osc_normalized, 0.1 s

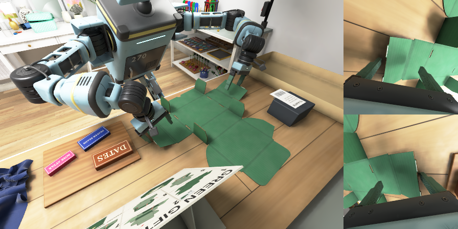R 546 -236 39, 0 34 -94, -3 -94 -34, 100. L 554 227 38, 0 -34 -94, -2 -94 34, 100. Base. Camera 888 -439 503, -57 44 -69, 63 77 -2

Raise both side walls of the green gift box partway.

[0.002, 0.042, 0.015, 0.000, 0.000, 0.000, -0.82, -0.004, -0.040, 0.013, 0.000, 0.000, 0.000, -0.83, 0.000, 0.000, 0.000]
